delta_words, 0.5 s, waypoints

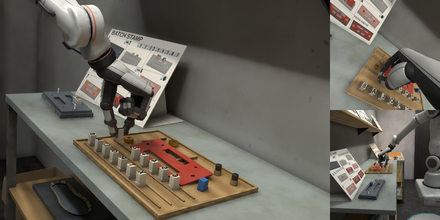R -72 324 922, 1 100 0, 81 -1 59, 0, tips 29 49 176, 30 83 178, 7 58 91, -14 54 83, -30 53 77. Base. Camera 388, 3 27 96, 99 -12 0

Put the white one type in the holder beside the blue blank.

R left 59 up 42 away 98 cw 1 open 1t501505499i499495499m500500500r500500500l501500501 B500500500
